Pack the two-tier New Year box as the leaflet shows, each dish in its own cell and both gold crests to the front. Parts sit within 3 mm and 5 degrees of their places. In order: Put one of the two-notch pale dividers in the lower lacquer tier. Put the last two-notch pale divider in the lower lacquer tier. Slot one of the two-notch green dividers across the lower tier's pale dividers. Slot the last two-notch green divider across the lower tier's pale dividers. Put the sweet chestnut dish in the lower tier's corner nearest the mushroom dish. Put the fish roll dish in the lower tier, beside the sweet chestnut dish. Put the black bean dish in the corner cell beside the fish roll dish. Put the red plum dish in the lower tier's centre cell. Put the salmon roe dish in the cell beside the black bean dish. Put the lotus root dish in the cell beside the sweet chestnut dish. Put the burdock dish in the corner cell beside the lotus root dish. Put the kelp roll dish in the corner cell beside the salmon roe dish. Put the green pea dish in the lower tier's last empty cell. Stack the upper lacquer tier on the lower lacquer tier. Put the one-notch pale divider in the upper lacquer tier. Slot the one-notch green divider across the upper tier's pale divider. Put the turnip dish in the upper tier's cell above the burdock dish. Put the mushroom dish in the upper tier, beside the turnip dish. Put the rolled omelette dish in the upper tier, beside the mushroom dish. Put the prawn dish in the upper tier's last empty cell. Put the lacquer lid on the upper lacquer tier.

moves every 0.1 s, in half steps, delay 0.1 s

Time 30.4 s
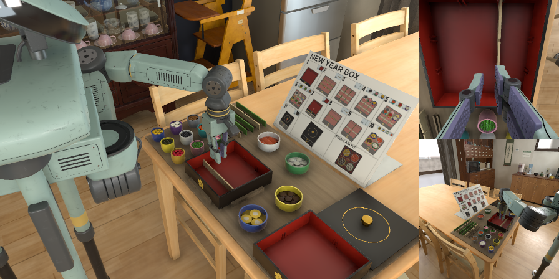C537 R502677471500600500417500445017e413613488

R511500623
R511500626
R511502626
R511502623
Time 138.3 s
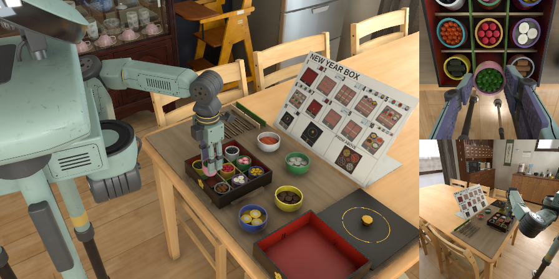C537 R495674457500600500555500416045e410620489

R499504502
R499508502
R502518501
R502528501500498500500
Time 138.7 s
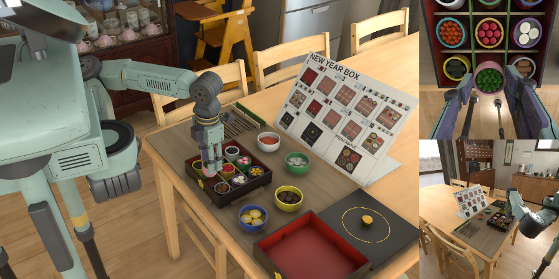C537 R495676457500600500555500416045e410621489

R500536500
R500538500
R500536500
R498532499
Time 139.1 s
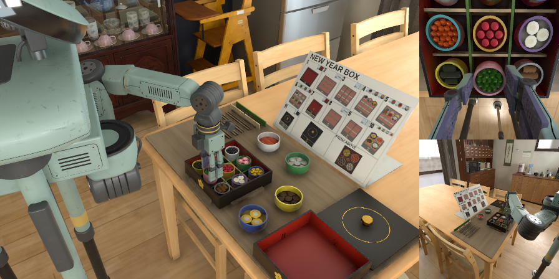C537 R495683457500600500555500417045e411623490

R500522500
R500512500
hold
hold
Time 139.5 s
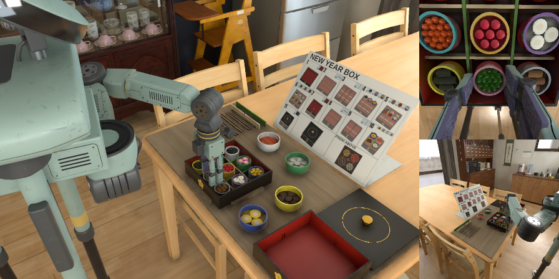C537 R495687457500600500555500417045e411625490

R498502499499500502510
R498502499499500502504
R498492499
R500476500500500500476
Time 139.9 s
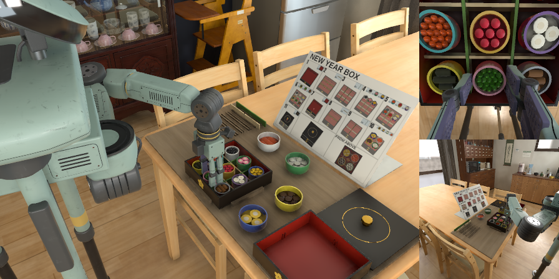C537 R495687457500600499555500417049e411625490

R501452498
R506436495
R518444483
R532468467e553480512
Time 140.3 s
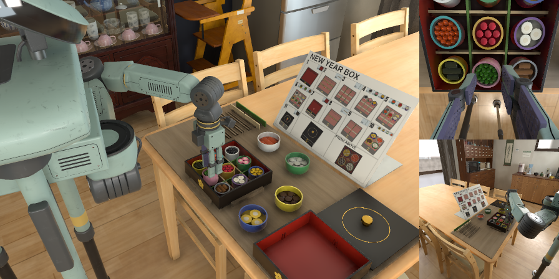C537 R495677457500600500555500417031e411621490

R553488442
R569498427
R579500414
R584500410
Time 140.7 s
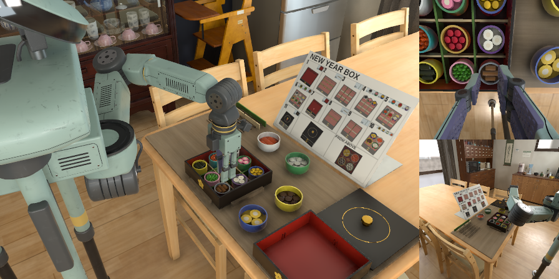C537 R510674442499600500555500417025e435613493

R585500409
R584500410
R585500409e637496467
R583500412e635528466
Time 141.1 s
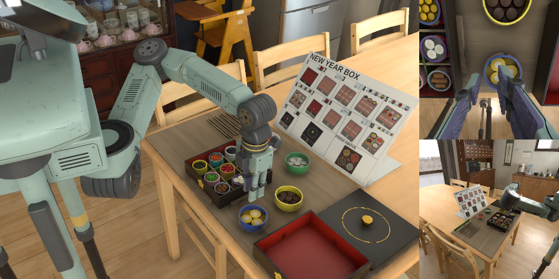C537 R525674425499600500555501417025e458608489

R575500419e619528461
R563500432
R542502454
R525506474
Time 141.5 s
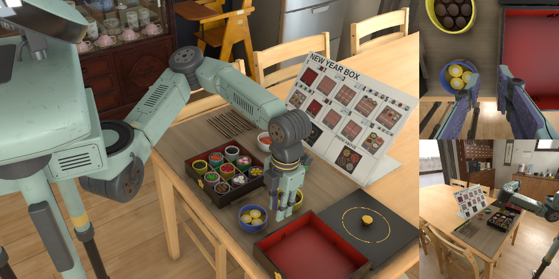C537 R540674409499600500555500417025e483612481

R512512491
R504514498
R500510500
hold
